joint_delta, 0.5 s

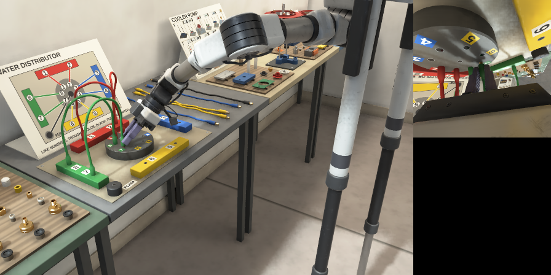R joints -85 98 122 100 -40 -63 -111, 653 476 60, 23 67 -70, -95 32 0, 12. Torso joints 681. Base. Camera -303 1047 641, 64 -61 -47, -70 -72 -2

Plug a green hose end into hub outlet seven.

R505485506486509504500488 B500500500
